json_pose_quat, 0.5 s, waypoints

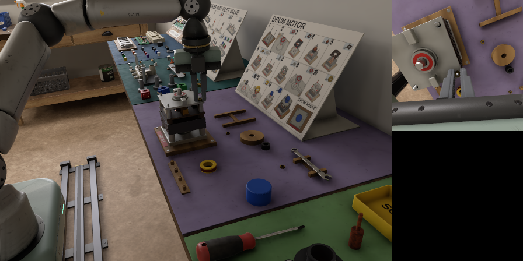R 525 184 137, 0 0 -100, 97 -25 0, 9. Camera 300 -566 442, 24 86 -46, 95 -30 -7
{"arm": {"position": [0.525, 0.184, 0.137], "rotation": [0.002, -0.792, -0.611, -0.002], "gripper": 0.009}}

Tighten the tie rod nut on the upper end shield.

{"arm": {"rotation": [0.000, -0.997, -0.080, -0.001], "gripper": 0.000}}
